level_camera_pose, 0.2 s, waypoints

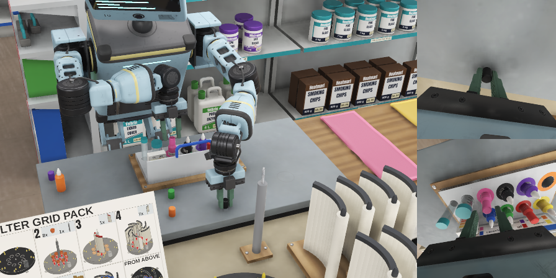R -105 1036 1585, 7 98 -19, 94 0 35, 38. L 74 1126 1344, 4 99 -9, 94 0 35, 20. Base. Camera 1142, 1 55 83, 100 -2 0
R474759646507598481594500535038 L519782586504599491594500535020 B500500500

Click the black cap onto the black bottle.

R471754641508598481594499535038 L519781586505599489594499535013 B499500500
